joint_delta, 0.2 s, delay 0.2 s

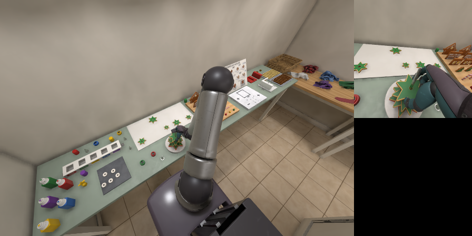R joints 49 48 10 129 -34 -35 27, 421 -150 124, 18 33 -93, 87 -49 0, 34, tips 15 14 124, 15 81 126, 7 45 62, -10 43 56, -22 42 51. Torso joints 847. Base. Camera 7 109 889, 55 -36 -76, -55 -84 0

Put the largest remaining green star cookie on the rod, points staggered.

R489532489489514479483485t500506499i500494500m500500500r500500500l500500500
